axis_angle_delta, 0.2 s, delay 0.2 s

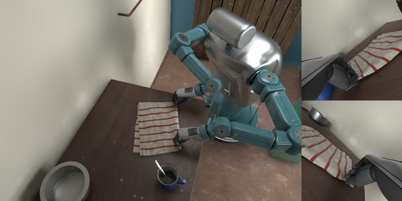R 557 66 27, 31 -18 -93, 76 -54 36, 0, tips 15 40 125, 22 49 125, 4 49 126. L 660 260 27, 32 -18 -93, -86 36 -37, 0, tips 15 -35 125, 22 -47 125, 4 -47 125. Camera 925 627 903, -23 -58 -78, -90 43 -5

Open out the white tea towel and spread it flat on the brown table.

right position: 0.0 0.0 0.0; thumb: 0.2 1.4 -0.5; index: -0.2 -0.7 -0.2; middle: 0.1 -0.5 -0.3
left position: 1.3 -0.7 -0.4; thumb: 0.2 -1.5 -0.5; index: -0.3 0.9 -0.4; middle: 0.0 0.3 -0.2
